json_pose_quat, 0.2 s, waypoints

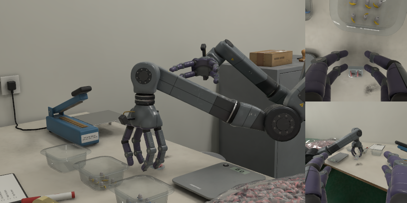R 579 -62 238, 28 95 -12, 96 -29 -2, 151, tips 22 -87 176, 22 87 176, -22 87 176, -22 -87 176. L 715 361 35, 5 7 -100, 77 -63 0, 44, tips 22 31 176, 22 -32 176, -22 -33 176, -22 34 176. Camera 495 1529 469, 15 -97 -20, -99 -15 -3
{"right": {"position": [0.579, -0.062, 0.238], "rotation": [0.402, -0.606, -0.442, -0.526], "gripper": 0.151, "thumb": [0.022, -0.087, 0.176], "index": [0.022, 0.087, 0.176], "middle": [-0.022, 0.087, 0.176], "ring": [-0.022, -0.087, 0.176]}, "left": {"position": [0.715, 0.361, 0.035], "rotation": [0.020, -0.903, -0.428, -0.040], "gripper": 0.044, "thumb": [0.022, 0.031, 0.176], "index": [0.022, -0.032, 0.176], "middle": [-0.022, -0.033, 0.176], "ring": [-0.022, 0.034, 0.176]}}

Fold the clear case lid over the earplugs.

{"left": {"position": [0.714, 0.360, 0.036], "rotation": [0.026, -0.902, -0.428, -0.055], "thumb": [0.022, 0.032, 0.176], "middle": [-0.022, -0.031, 0.176], "ring": [-0.022, 0.030, 0.176]}}
